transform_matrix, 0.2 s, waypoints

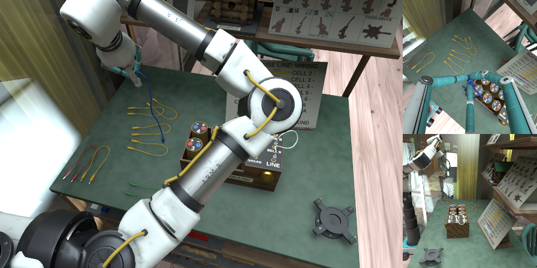R 482 -79 507, 48 10 -87, 17 -99 -2, 8, tips 0 -11 198, 9 1 199, -9 6 200. Base. Camera -65 -389 992, 60 14 -78, 19 -98 -3
matrix: 0.862 0.170 0.478 0.482 0.139 -0.985 0.099 -0.079 0.488 -0.019 -0.873 0.507; gripper: 0.008; thumb: 0.000 -0.011 0.198; index: 0.009 0.001 0.199; middle: -0.009 0.006 0.200
base: 0.000 0.000 0.000

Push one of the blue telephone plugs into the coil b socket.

matrix: 0.833 0.136 0.537 0.495 0.123 -0.991 0.059 -0.168 0.540 0.017 -0.842 0.537; gripper: 0.000; thumb: 0.000 -0.009 0.197; index: -0.001 0.001 0.196; middle: 0.003 0.000 0.195
